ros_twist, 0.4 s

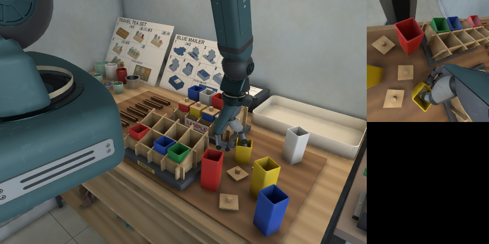R 545 14 59, 36 -49 -80, -47 65 -60, 12, tips 15 38 124, 23 64 102, 4 65 109. Base. Camera 19 -326 498, 57 64 -51, 75 -67 0

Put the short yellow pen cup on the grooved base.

twist: {linear: {x: 0.000, y: 0.000, z: 0.000}, angular: {x: 0.00, y: 0.00, z: 0.00}}
gripper: {position: 0.000}
thumb: {thumb_x: 0.005, thumb_y: 0.035, thumb_z: -0.013}
index: {index_x: 0.000, index_y: 0.000, index_z: 0.000}
middle: {middle_x: 0.000, middle_y: 0.000, middle_z: 0.000}
cmd_vel: {linear: {x: 0.000, y: 0.000}, angular: {z: 0.000}}
